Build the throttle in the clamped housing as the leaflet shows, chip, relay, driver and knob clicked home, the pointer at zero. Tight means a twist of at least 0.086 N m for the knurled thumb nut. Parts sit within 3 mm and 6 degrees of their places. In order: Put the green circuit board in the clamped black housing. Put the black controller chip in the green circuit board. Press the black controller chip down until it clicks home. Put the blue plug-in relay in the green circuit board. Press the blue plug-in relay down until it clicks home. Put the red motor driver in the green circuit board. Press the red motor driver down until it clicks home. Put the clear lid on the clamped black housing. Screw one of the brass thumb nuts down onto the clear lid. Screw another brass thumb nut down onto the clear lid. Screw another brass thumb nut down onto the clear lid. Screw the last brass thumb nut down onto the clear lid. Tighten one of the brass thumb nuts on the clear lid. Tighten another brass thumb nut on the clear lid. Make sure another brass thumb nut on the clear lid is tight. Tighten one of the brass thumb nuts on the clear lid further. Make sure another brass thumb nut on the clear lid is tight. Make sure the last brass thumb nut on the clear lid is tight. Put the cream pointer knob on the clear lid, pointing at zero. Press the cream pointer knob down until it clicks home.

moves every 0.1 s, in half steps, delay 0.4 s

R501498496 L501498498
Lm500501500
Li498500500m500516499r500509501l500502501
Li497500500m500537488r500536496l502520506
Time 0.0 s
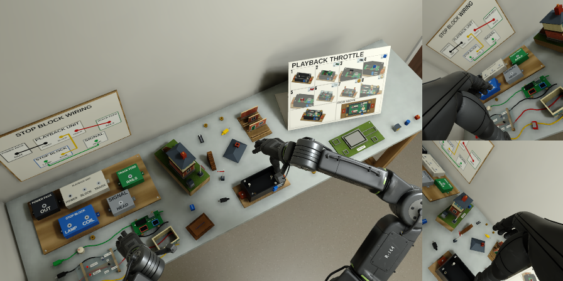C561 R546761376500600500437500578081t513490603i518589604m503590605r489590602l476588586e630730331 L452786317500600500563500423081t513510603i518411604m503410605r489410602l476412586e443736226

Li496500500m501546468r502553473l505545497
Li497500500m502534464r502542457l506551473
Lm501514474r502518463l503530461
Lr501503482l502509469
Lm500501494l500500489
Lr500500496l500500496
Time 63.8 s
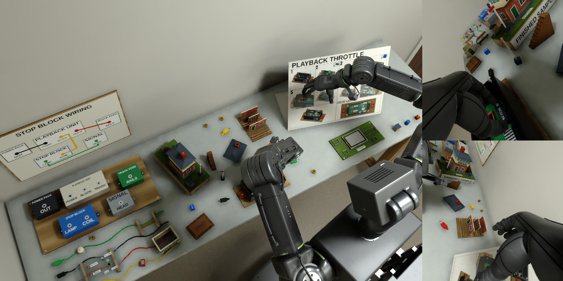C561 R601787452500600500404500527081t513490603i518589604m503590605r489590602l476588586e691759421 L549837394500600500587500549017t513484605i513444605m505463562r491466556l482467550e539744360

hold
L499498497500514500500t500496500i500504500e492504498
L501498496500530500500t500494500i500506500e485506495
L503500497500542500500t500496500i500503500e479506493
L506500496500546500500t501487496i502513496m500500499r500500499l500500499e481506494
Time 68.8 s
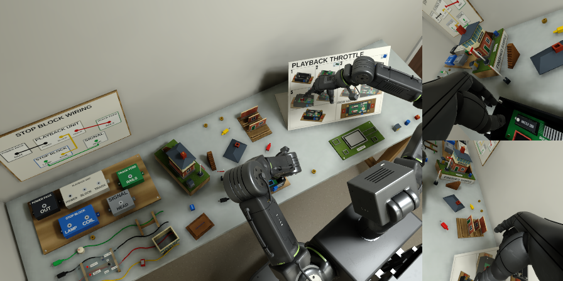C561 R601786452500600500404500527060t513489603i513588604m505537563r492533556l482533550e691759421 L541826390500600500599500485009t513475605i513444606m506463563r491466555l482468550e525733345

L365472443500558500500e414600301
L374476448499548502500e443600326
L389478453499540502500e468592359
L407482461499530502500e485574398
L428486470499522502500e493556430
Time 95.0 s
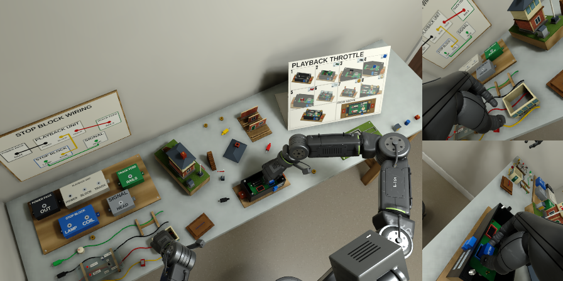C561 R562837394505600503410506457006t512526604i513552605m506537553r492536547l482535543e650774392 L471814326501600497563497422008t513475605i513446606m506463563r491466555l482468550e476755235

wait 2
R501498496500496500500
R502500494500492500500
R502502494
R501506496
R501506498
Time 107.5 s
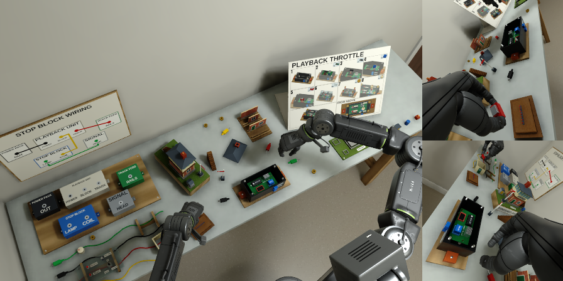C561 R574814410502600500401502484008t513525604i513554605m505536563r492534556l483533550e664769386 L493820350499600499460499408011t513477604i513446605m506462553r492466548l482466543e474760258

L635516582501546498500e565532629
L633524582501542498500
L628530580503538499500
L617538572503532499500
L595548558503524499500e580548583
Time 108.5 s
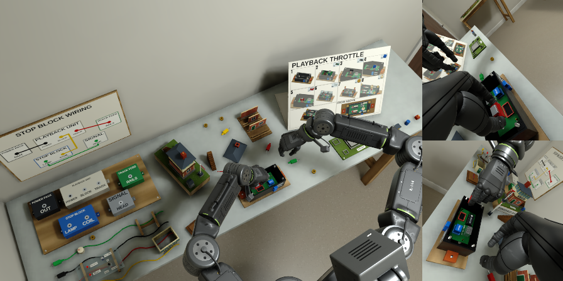C561 R574814410502600500401502485008t513525604i513554605m505536563r492534556l483533550e664769386 L547827384500600499413499451011t513477604i513446605m506462553r492466548l482466543e498771308

L499506497
hold
hold
hold
hold
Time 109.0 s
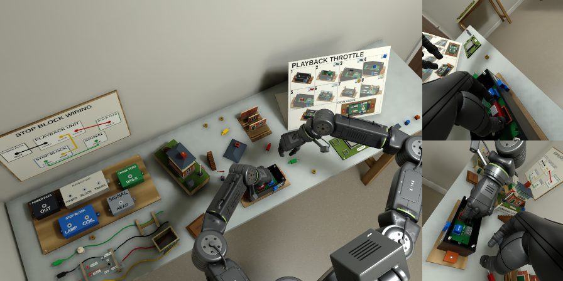C561 R574815410502600500401502484008t513525604i513554605m505536563r492534556l483533550e664768386 L553837388500600499411499454011t513477604i513446605m506462552r492466548l482466543e503777313

hold
L497496495
hold
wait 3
L499502497
L499506496500498500500
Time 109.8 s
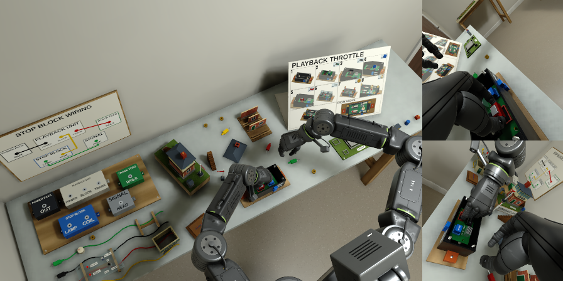C561 R574814410502600500401502484008t513525604i513554605m505536563r492534556l483533550e664769386 L552837388500600499411499454011t513477604i513446605m506462552r492466548l482466543e503777312

L499508496499496502500
L499510496
L499510496499498502500
L499510496
L499508497
L501508498
hold
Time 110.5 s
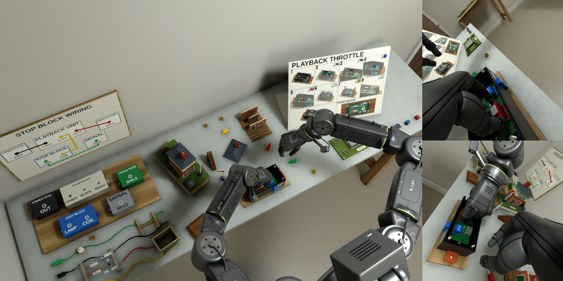C561 R574814410502600500401502484008t513525604i513554605m505536563r492534556l483533550e664769386 L552838388499600499412499453011t513477604i513446605m506462552r492466548l482466543e503778312

hold
L499502496
hold
hold
Lt501494499i501506499r500499500
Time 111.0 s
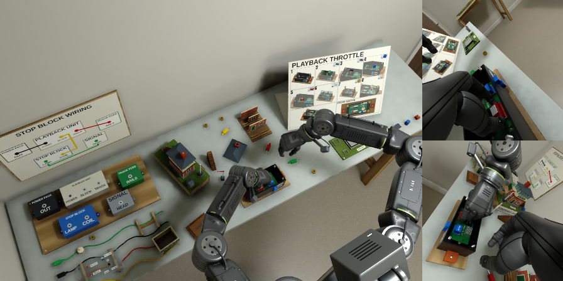C561 R574814410502600500401502485008t513525604i513554605m505536563r492534556l483533550e664768386 L552840388499600499412498452011t513477604i513446605m506462552r492466548l482466543e503779313

Lt500501500i500501500r500500499
Li500499500r500501500
Lt500501500i500498500r500501500
Lt500502500i500498500
Lt500503500i500497500
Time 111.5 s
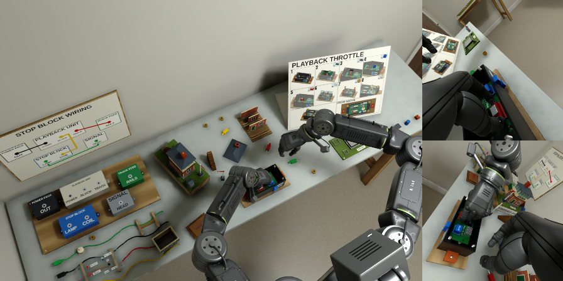C561 R574814410502600500401502485008t513525604i513554605m505536563r492534556l483533550e664769386 L552840388499600499412498452011t513478604i513446605m506462552r492466548l482466543e503779312

Lt500504500i500495500m500501504r500500502l500501502
Li500494500m500502506r500499504l500501504
Lt500501500i500496500m500502506r500500504
Li500499500m499500505
Lm499499504r500500502l500500501
Li500501500r500500502l500500501
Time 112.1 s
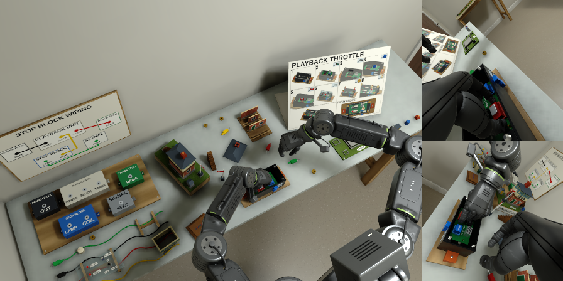C561 R574815410502600500401502484008t513525604i513554605m505536563r492534556l483533550e664769386 L552841388499600499412498452018t512482604i513440605m506463555r492466549l482466545e503779312

Ll500500501
Lr500500502l501500501
Lr500500502l501500502
hold
L501496498
L501488498
L501480498
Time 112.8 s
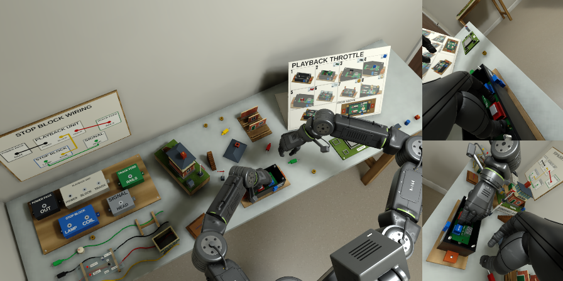C561 R574814410502600500401502484008t513525604i513554605m505536563r492534556l483533550e664769386 L552841388499600499412498452020t512483604i513438605m505463562r492466554l482467549e503779312

L499474496
L497474495
L492480493500508500500
L486488491501516498500
L482494490503520499500e499510502
Re497496501 L480498491503522499500e500508500
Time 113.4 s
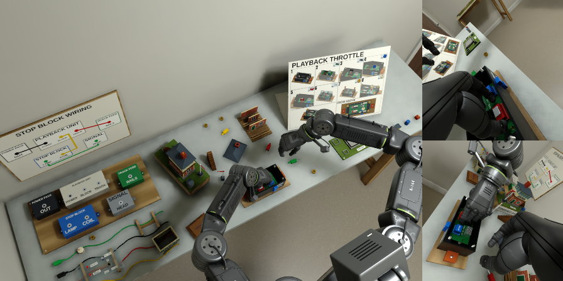C561 R574815410502600500401502484008t513525604i513554605m505536563r492534556l483533550e664769386 L552838388499600499412498452020t512483604i513438605m505463562r492466555l482467550e503778312

hold
hold
hold
Lt500497500i500502500
Lt500495500i500505500
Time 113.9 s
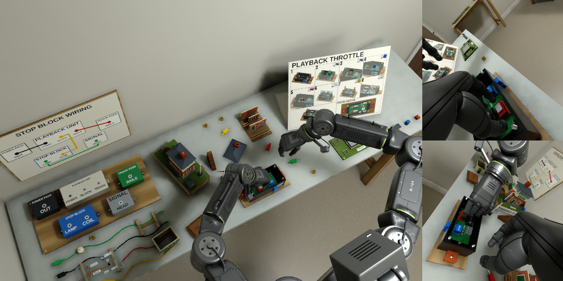C561 R574815410502600500401502484008t513525604i513554605m505536563r492534556l483533550e664769386 L550836387499600500408499461020t512483604i513438605m505463562r492466555l482467550e502778312

Lt500495500
L499498496t500496500i500505500
Lt500496500i500505500
Lt501495499i501506499
Lt502479493i503520493m500500498r500500498l500500498
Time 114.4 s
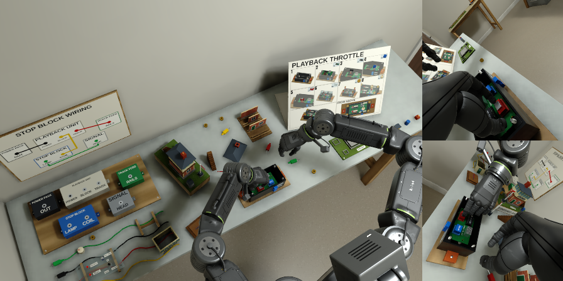C561 R574814410502600500401502484008t513525604i513554605m505536563r492534556l483533550e664768386 L549836386499600500407499465016t512480604i513440605m505463562r492466555l482467550e502778312

Lt500496499i500504499m500500501r499500500l500501500
Lt501487495i502513495m500500499r500500499l500500499
Lt499509503i498491503m500500501r500500501l500500501
hold
hold
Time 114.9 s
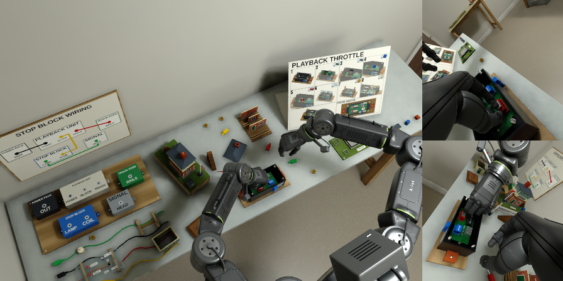C561 R574814410502600500401502484008t513525604i513554605m505536563r492534556l483533550e664768386 L549836386499600500407499465000t513470603i514452603m505463561r492466555l482467549e502778312

Lt500504501
hold
hold
L501504498
L501508498501500498500
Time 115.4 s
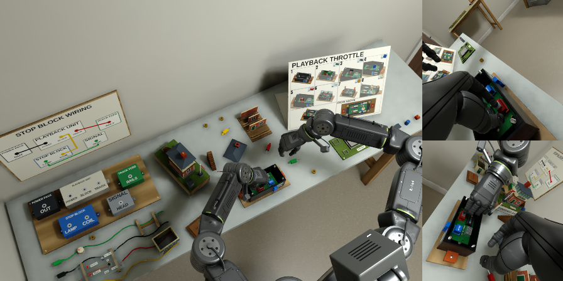C561 R574814410502600500401502484008t513525604i513554605m505536563r492534556l483533550e664768386 L549836386499600500407499465005t512473604i513448605m505463562r492466555l482467550e502778312

L501514498
L501516496
L499520496
L499524497
L497526497i499497501
L497528495i499496502
L496528494i499494502
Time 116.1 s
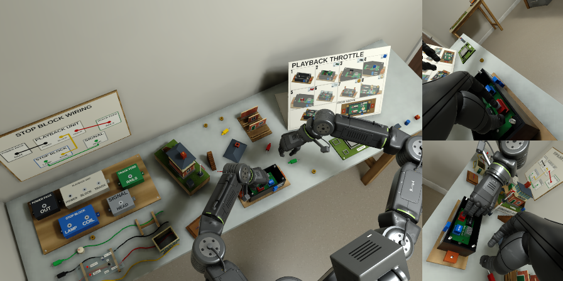C561 R574814410502600500401502484008t513525604i513554605m505536563r492534556l483533550e664768386 L549836387500600500407500464006t513475605i513448605m505463562r492466555l482467550e502779312

hold
Li499492503
hold
Li499491503
Li499490503
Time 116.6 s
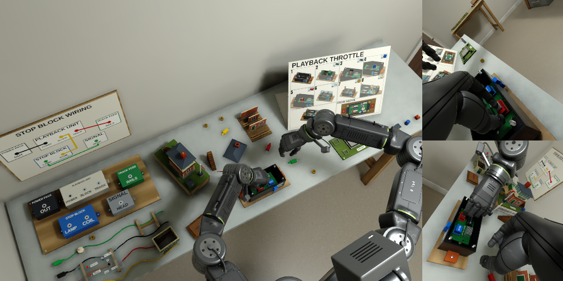C561 R574814409502600500401502485008t513525604i513554605m505536563r492534556l483533550e664768387 L550837387502600501407502464005t513475605i513450604m505463562r492466555l482467550e503780312

L496512494i498489503
L494482494
L483456488i498489502
L465436478499494502500e466454474
L435434460499486502500i501503499e444454452
L405452444500476500500i501506499e428462430
L379472433500468500500t500504500i501502499e420472411
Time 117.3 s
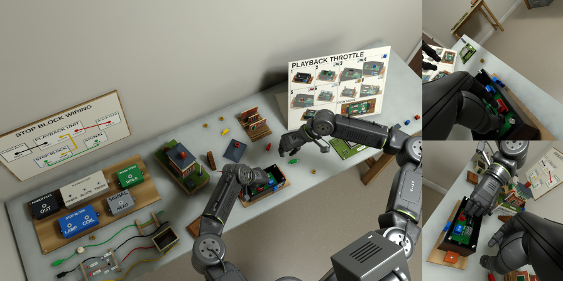C561 R574814409502600500401502484008t513525604i513554605m505536563r492534556l483533550e663768387 L549837386501600501407502464006t513475605i513448605m505463562r492466555l482467550e502780312

L366486429500462500500t500510500i500494499e420478396
L360492425500458500500t500514500i500487499e428484392
L360492425498456499500t500517500i500484500e438484387
L359492422498452499500t500518500i500483500e447490386
L359492422498450499500t500518500i500483500e457490387
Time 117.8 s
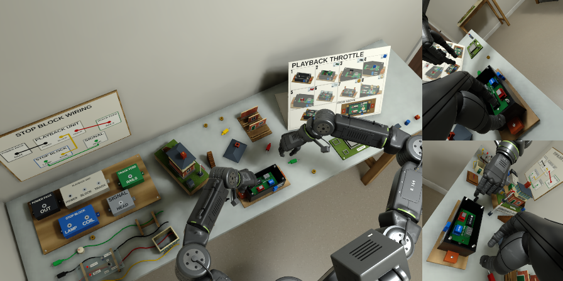C561 R574814409502600500401502484008t513525604i513554605m505536563r492534556l483533550e664767386 L537826380500600500410500456009t513475605i513444606m505463562r492466555l482467550e490772300

L357494422500448500500t500516498i500485498e467488390
L359494424500446500500
L359494424500446500500
L359494424500444500500
L359494424500444500500e495496414
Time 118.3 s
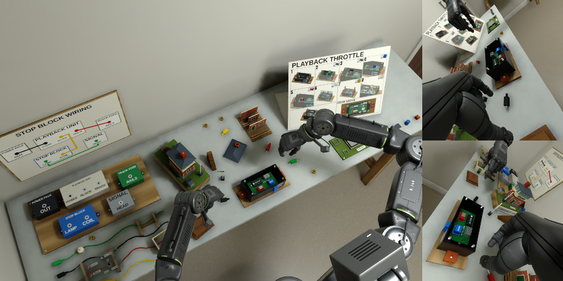C561 R574814410502600500401502484008t513525604i513554605m505536563r492534556l483533550e664768386 L504824364500600500431501427047t512501605i513420606m505463562r492466555l482467550e476768276

L359492422500444500500e498492428
L359492422497444501500
L359492424499444502500
L359494424499446502500
L359494424499448502500
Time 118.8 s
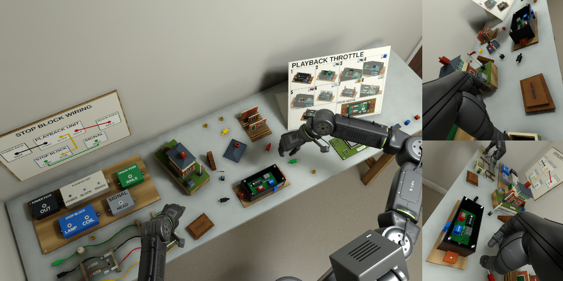C561 R574814410502600500401502484008t513525604i513554605m505536563r492534556l483533550e664768386 L474823348501600501466501406060t512510603i513411604m505463562r492466555l482467550e472767254

L359494424500450500500e502500480
L359492424500452500500
L364492428499456502500
L369494430499460502500
L381494438499464502500
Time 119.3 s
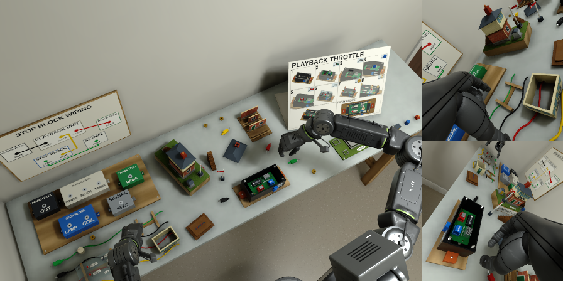C561 R574814409502600500401502484008t513525604i513554605m505536563r492534556l483533550e664768386 L444822333501600501505501400060t512510603i513411604m505463562r492466555l482467550e473768242

L396494445499472502500
L416494456499478502500
L435496466499484502500
L457498477499490502500
L478498489
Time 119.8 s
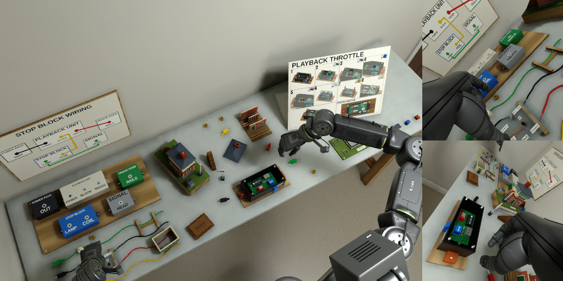C561 R574814409502600500401502484008t513525604i513554605m505536563r492534556l483533550e664768386 L415821318501600501536501407060t512510603i513411604m505463562r492466555l482467550e473769242

hold
L501498498
hold
hold
hold
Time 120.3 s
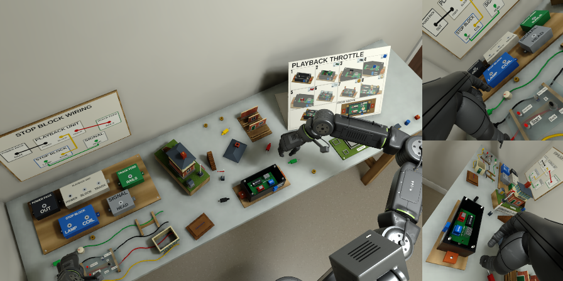C561 R574814409502600500401502484008t513525604i513554605m505536563r492534556l483533550e664768386 L401820311501600501546501411060t512510603i513411604m505463562r492466555l482467550e472771248

hold
L504498501
L506498502
hold
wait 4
Li501500500m500500504
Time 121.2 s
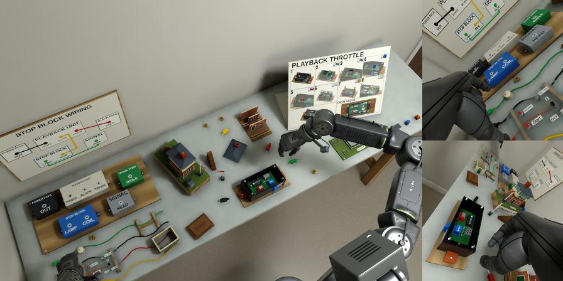C561 R574814409502600500401502484008t513525604i513554605m505536563r492534556l483533550e664768386 L401820311500600501547501411060t512510603i513411604m505463562r492466555l482467550e472771248

Li504500500m499496519
Li506499500m499480535
Li506499500m501454536
Li502500500m503456522
Li501500500m500468506
Lm500486500
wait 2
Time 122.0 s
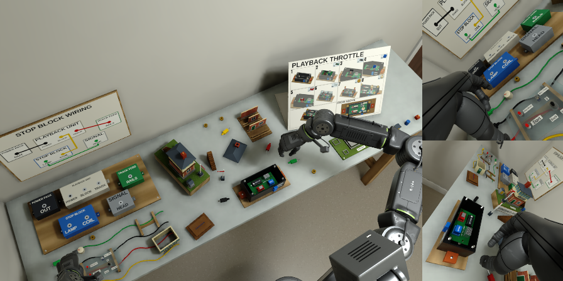C561 R574814409502600500401502484008t513525604i513554605m505536563r492534556l483533550e664768386 L401820311500600501546501411071t512510603i519410604m505443599r492466555l482467550e472771248

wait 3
L515512507
L527526513e502502488
L541544522502498501500e499502483
L548558526
L543572523
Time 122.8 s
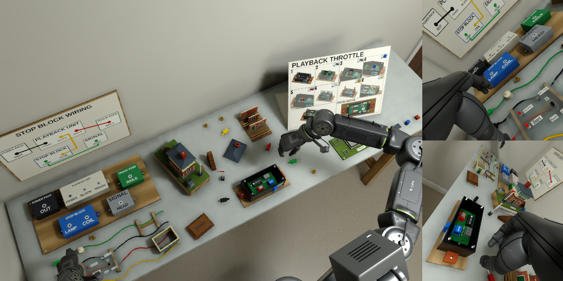C561 R574814409502600500401502484008t513525604i513554605m505536563r492534556l483533550e664768386 L401820311500600501546501411081t512510603i520410604m505411605r492466555l482467550e472771248

L532582517501500503500
L518584508501500503500
L511578504
L506562500
L504546499
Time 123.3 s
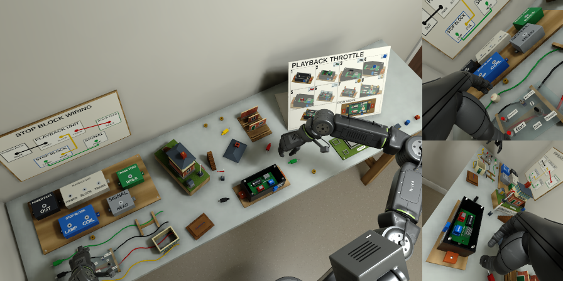C561 R574814409502600500401502485008t513525604i513554605m505536563r492534556l483533550e664768386 L408830315500600502547502412081t512510603i520410604m505411605r492466555l482467550e472772245

L503528499
hold
hold
hold
hold
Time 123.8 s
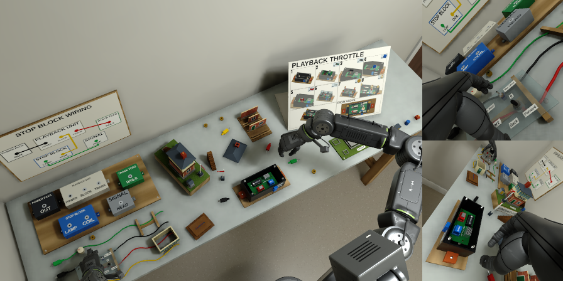C561 R574814409502600500401502484008t513525604i513554605m505536563r492534556l483533550e664768386 L411845317499600502547502412081t512510603i520410604m505411605r492466555l482467550e472779246

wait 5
Lt500491501i500508501m500504500
Lt500490501i500509501m500505500
Lt500492501i500508501m500505500
Lt500498500i500502500m500505500
Lm500505500
Lm500501500
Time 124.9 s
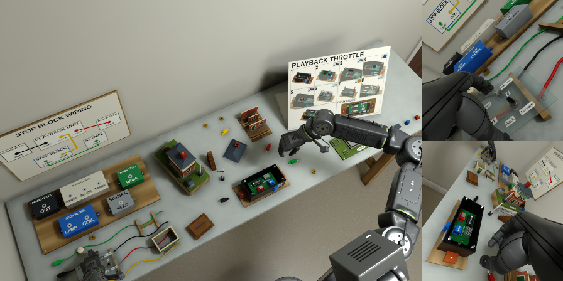C561 R574814409502600500401502484008t513525604i513554605m505536563r492534556l483533550e664768386 L411847317499600502547502412081t513508604i520413604m505412605r492466555l482467550e472780247

Lt500492501i500505501m500502500
Lt500485501i500508501m500505500r500500498l500500498
Lt500480501i500511501m500508500
Lr500500497l501500498
Lt501482501l501499498
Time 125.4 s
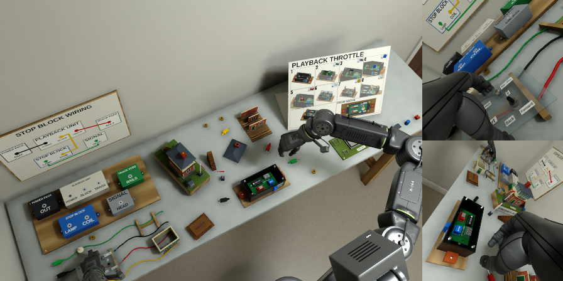C561 R574814409502600500401502484008t513525604i513554605m505536563r492534556l483533550e664768386 L411847317499600502547502412073t513503604i520417605m505417605r492466555l482467550e472780247

Lr500500498
Lr500500498l500500498
hold
Lr500500498l500500498
hold
Li499510501r500500498l500499498
R503486499 L504482499
